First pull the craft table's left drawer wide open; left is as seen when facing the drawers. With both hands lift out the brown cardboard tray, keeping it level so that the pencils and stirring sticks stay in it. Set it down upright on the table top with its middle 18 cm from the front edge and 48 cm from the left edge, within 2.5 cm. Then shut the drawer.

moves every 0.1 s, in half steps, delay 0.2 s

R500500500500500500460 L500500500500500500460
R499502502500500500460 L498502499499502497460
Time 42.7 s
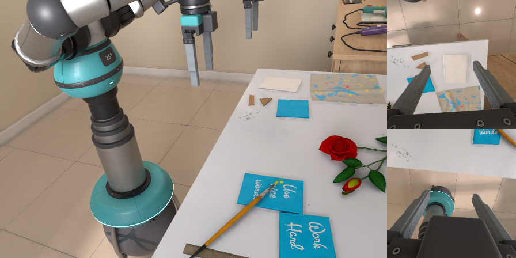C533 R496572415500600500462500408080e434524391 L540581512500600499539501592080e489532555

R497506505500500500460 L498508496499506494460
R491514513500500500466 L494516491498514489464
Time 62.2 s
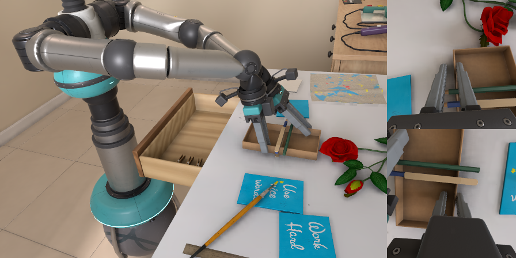C533 R533626409519598492462500408018e456554407 L566625424564572474462500407018e490571495

R479448495 L480444508502500501500
R460450488 L459454514503500507500e520468538
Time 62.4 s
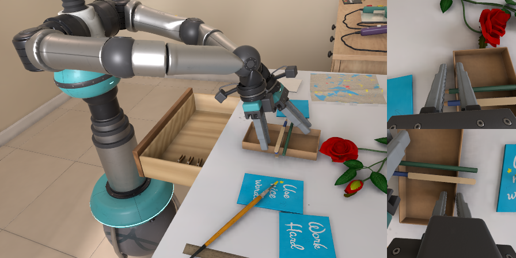C533 R532622409520598492462500408018e455553406 L565622424564572474462500407018e491570496

R437462475 L431476521504500512500
R420472465500500500540e434460429 L408498530507500514500
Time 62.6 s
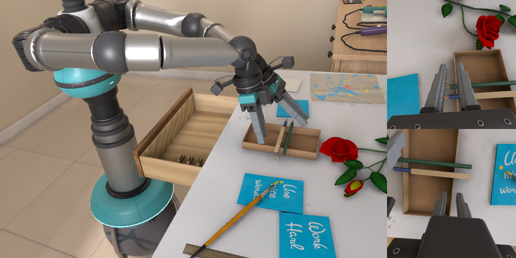C533 R530616408520598492462500408018e453549403 L562615425564573474462500407018e493567499

R412478462502500501540 L396508533508500517500
R411482464501500503540 L390514534507500519500
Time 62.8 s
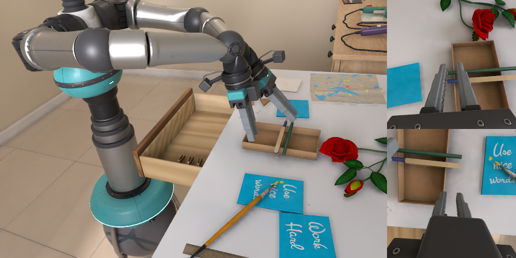C533 R522612405520598492462500408018e447544395 L554614427560576475462500407018e495564504

R414484464 L389514532507498519500
R421484466 L390514534509498518500
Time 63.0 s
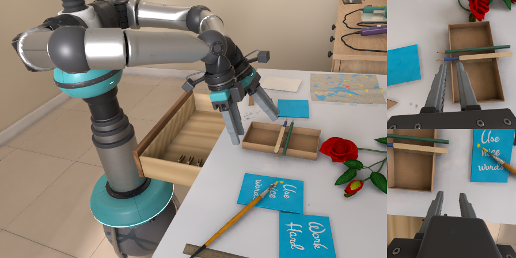C533 R514610402520598492462500408029e439540388 L545614430557579477462500408018e497564510

R432486469502502501500 L388514533509500518500
R448488477 L388514533507500519500
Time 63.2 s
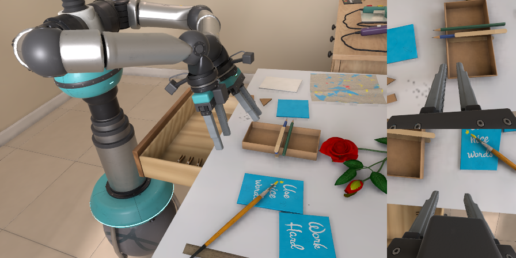C533 R503608397520598492462500408052e430538382 L530616435550584479462500407018e498564514

R461492483 L390514534507500519500
R476496489 L390514534508500520500
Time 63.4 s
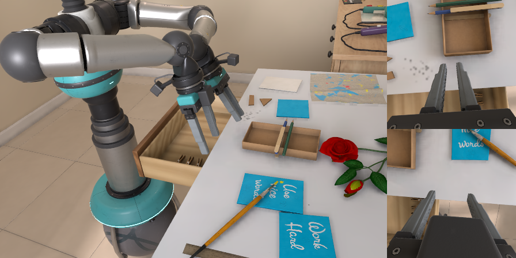C533 R496607394520598492461500408060e422538377 L517617438545588482462500408018e498565516

R489498495 L387514532509500518500e499506494
R497500498 L387512532509500518500
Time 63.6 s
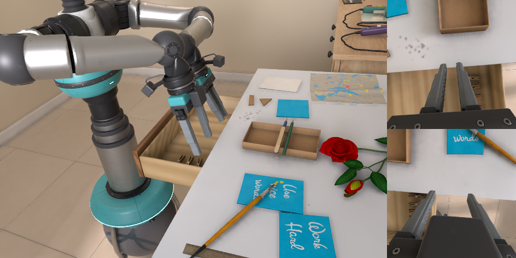C533 R492606392520598492461500408060e418538375 L506619442539591484462500408018e498566517

L388510533508500520500
R500500500 L387510532507498519500
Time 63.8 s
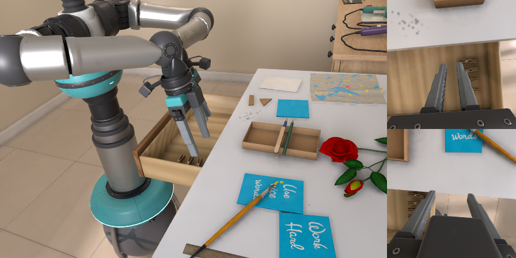C533 R491606392519598492461500408060e416538375 L493620446533593486462500408018e498567517

L387512532508498517500e495506472
L388512533509500518500e495498468
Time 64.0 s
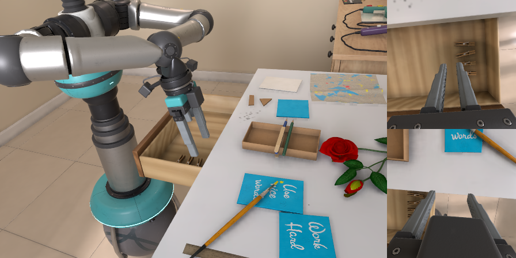C533 R491606392519598492461500408060e416538375 L481621450526596489462500408018e497568516

L388510533508500520500e495494465
L397520532508500517500e493500464
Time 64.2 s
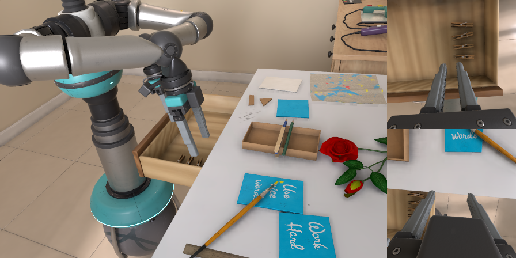C533 R491606392519598492461500408060e416538375 L469622453521597491462500407018e496569513

L411534529505500513500e486518467
L429554522505500511500
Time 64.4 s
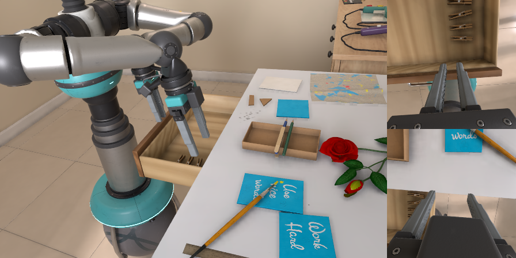C533 R491606392519598492461500408060e416538375 L457624457514599494462500407018e496569509

L451574515
L473582508
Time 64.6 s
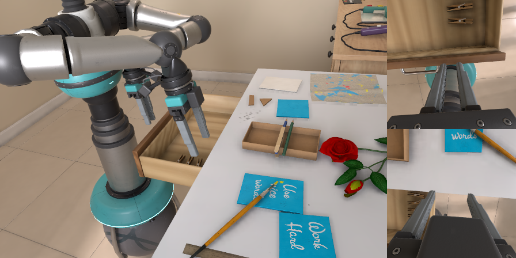C533 R491606392519598492461500408060e416538375 L448628460510599496462500407018e494571505

L493576503
L509558497
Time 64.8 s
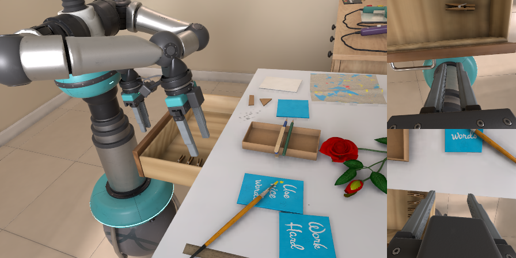C533 R491606392519598492461500408060e416538375 L444635461509600497462500407018e492576504

L523538491498500499500
L537522484496500492500
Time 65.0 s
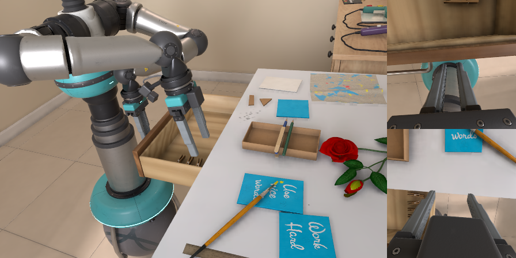C533 R491606392519598492461500408060e416538375 L443645461509600497462501407018e491581504

L553508478495502487500
L576504469490500479500
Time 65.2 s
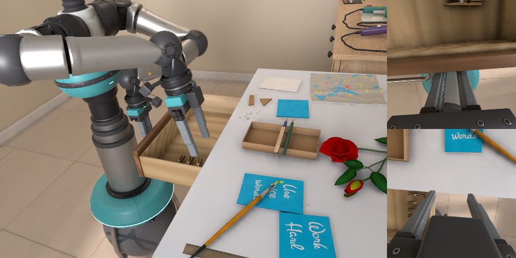C533 R491606392519598492461500408060e416538375 L445648460509600497462500407018e490582506

L592504463487500472500
L599502461485500466500e504494505
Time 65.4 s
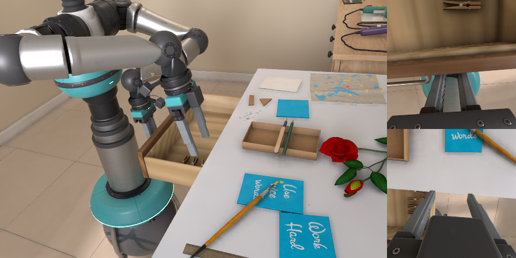C533 R491606392519598492461500408060e416538375 L450649458513599495462500408018e491581506

L600500459486500464500e502500504
L600498459486498464500
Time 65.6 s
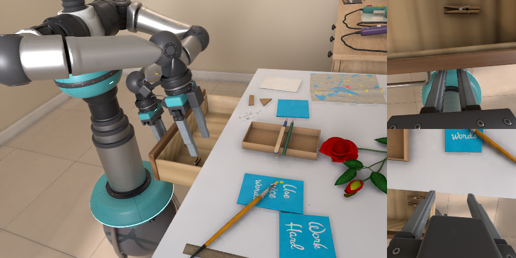C533 R491606392519598492461500408060e416538375 L462650453526596489461500408018e492579507

L600498459486500464500
L597496459486500467500
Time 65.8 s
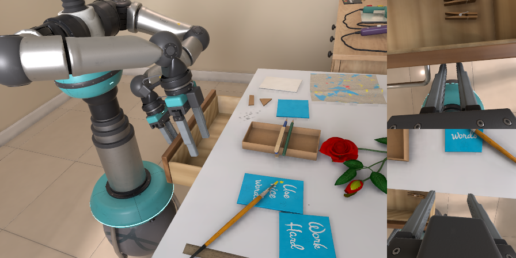C533 R491606392519598492461500408060e416538375 L473650449538591484462500408018e492579508

L592496461487500469500
L584496465490500476500
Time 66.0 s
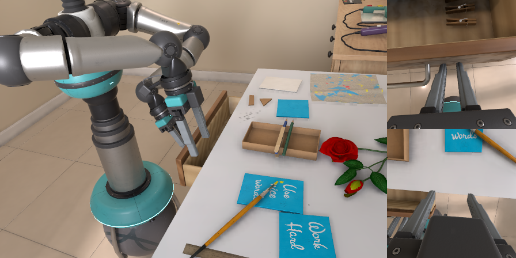C533 R491606392519598492461500408060e416538375 L483650445550584480462500408018e493579507

L574498468493500486500
L566498474495500489500
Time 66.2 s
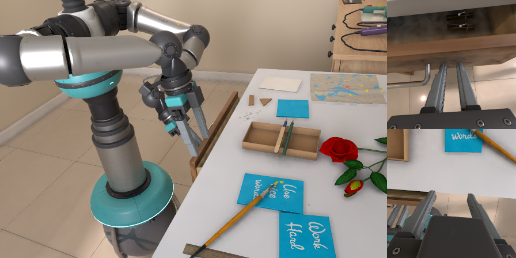C533 R491606392519598492461500408060e416538375 L493649441559577476462500407018e493578507

L556500478497500493500
L547500481498500496500
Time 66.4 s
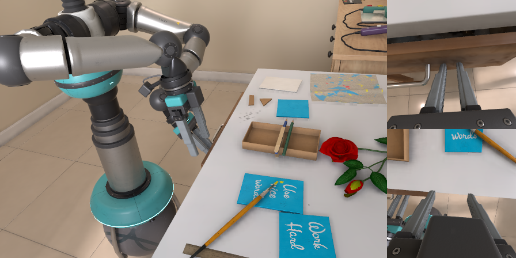C533 R491606392519598492461500408060e416538375 L499649438562575475462500407018e493578506

L536500486498500496500
L526500491
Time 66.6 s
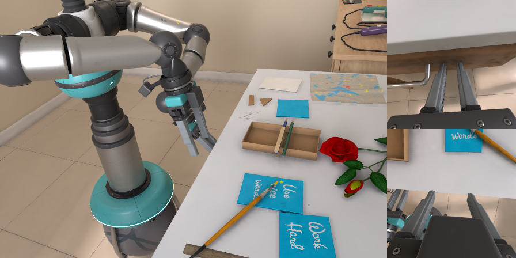C533 R491606392519598492461500408060e416538375 L507649435564572474462500407018e493577506

L516500494499500497500
L511500495
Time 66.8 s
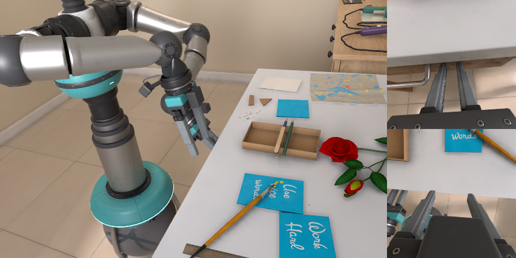C533 R491606392519598492461500408060e416538375 L510649434565571473462500408017e493577506

hold
hold
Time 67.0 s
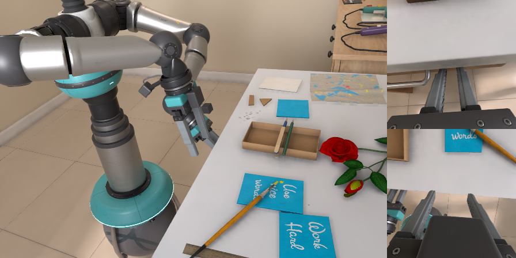C533 R491606392519598492461500408060e416538375 L512649433565571473462500407018e493577506

hold
L501500498
L504500498
L508500496
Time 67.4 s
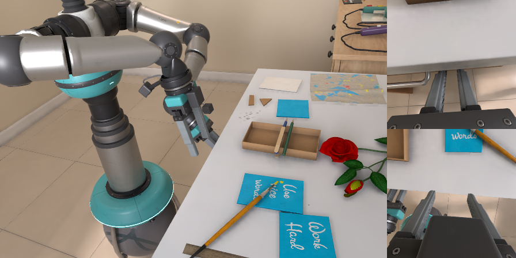C533 R491606392519598492461500408060e416538375 L512649433565571473462500407018e493577505

L509500497
L508500496
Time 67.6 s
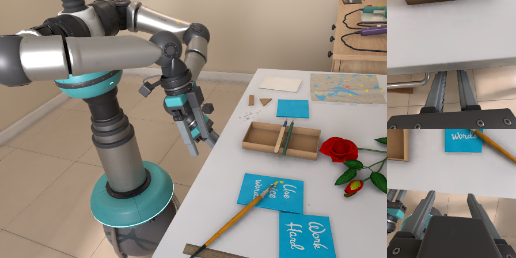C533 R491606392519598492461500408060e416538375 L512649433565571473462500407018e493577505

L508500496
L509500497
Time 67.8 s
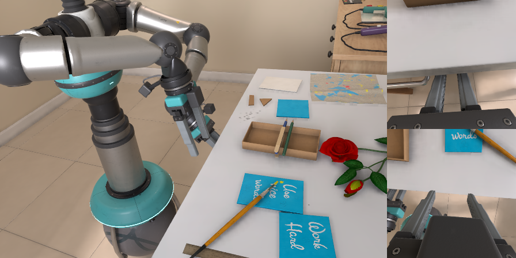C533 R491606392519598492461500408060e416538375 L513649432565571473462500408018e493576505

L511500495
L500500500
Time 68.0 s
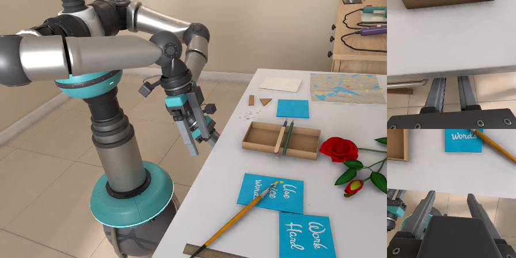C533 R491606392519598492461500408060e416538375 L514649432565571473462500407018e493576505

hold
hold
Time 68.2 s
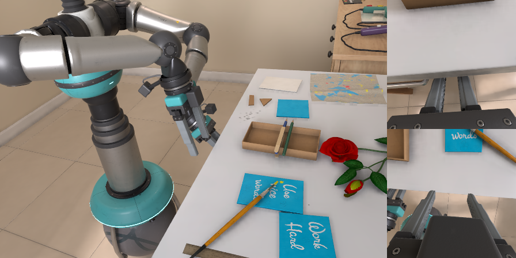C533 R491606392519598492461500408060e416538375 L514649432565571474462500408018e493576505

hold
hold
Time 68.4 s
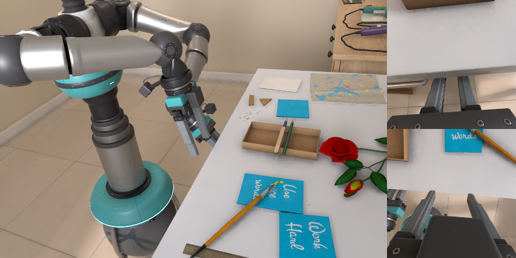C533 R491606392519598492461500408060e416538375 L514649432565571473462500407018e493576505

hold
L489500505
L473496511500500500540
L448490520500500500540
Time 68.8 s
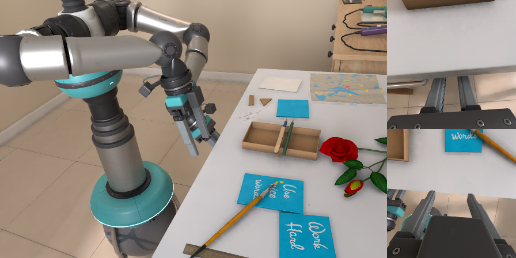C533 R491606392519598492461500408060e416538375 L514649432565571473462500407018e493576505

L431486528500500500540
L429486530
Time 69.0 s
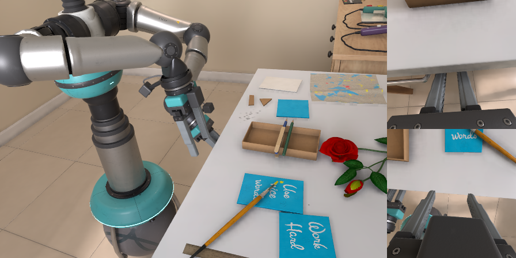C533 R491606392519598492461500408060e416538375 L513648433566571473462500407018e493576506

L437486525
L453490519
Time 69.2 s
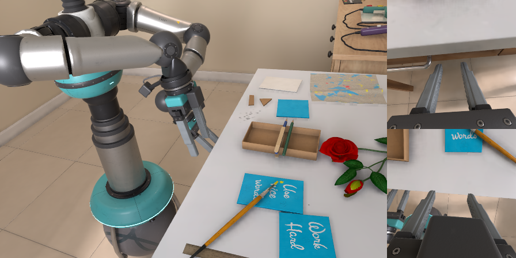C533 R491606392519598492461500408060e416538375 L504647436566570473462500408038e493577507

L472494513
L489498505
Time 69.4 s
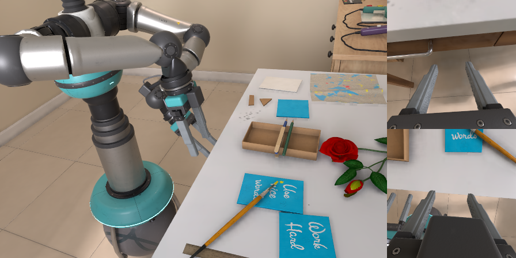C533 R491606392519598492461500408060e416538375 L497645439566570473462500408056e493578507

L497500501
hold
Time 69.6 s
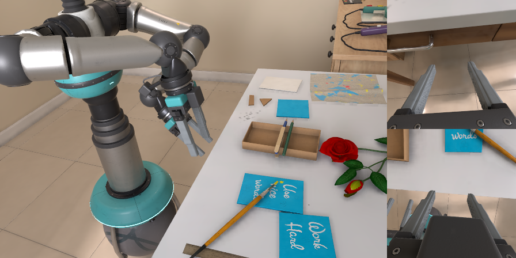C533 R491606392519598492461500408060e416538375 L494644441566570473462500408060e492578507

hold
hold
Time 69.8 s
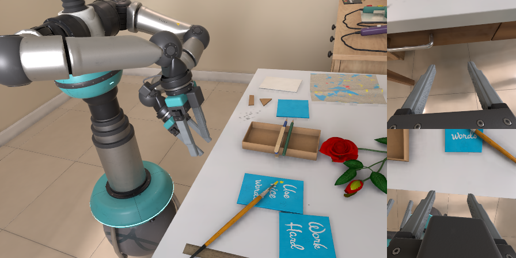C533 R491606392519598492461500408060e416538375 L493644441566570473462500408060e492578506

hold
hold
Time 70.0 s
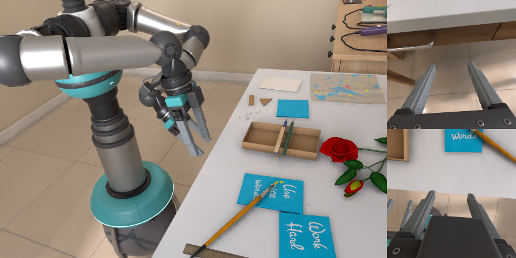C533 R491606392519598492461500408060e416538375 L493644441566571473462500408060e492578506

hold
hold
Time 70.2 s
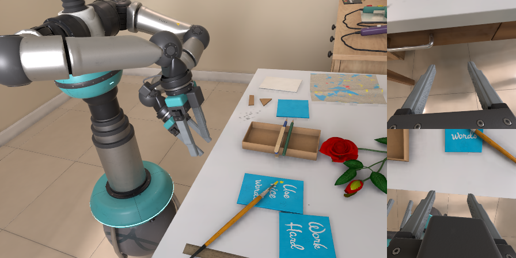C533 R491606392519598492461500408060e416538375 L493644441566571473462500408060e492578506

hold
hold
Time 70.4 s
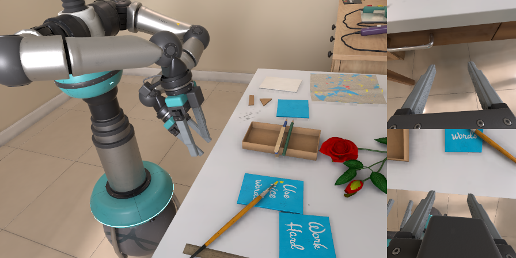C533 R491606392519598492461500408060e416538375 L493644441566571473462500408060e492578506

done
